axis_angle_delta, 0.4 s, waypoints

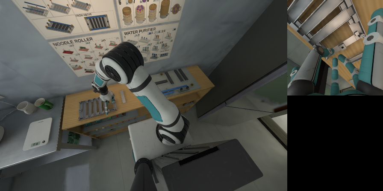R 463 333 877, 0 0 -100, 0 -100 0, 17, tips 0 -17 146, 112 -36 130, 10 13 146, -10 13 146, -112 -37 129. Base. Camera 6 170 1631, 49 -15 -86, -30 -96 0

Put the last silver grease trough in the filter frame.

position: 9.5 -11.4 1.2; gripper: 3.8; thumb: 0.0 -1.0 0.0; index: 0.0 0.0 0.0; middle: 0.6 0.9 0.0; ring: -0.6 0.9 0.0; little: 0.0 0.0 0.0
base: 0.0 0.0 0.0
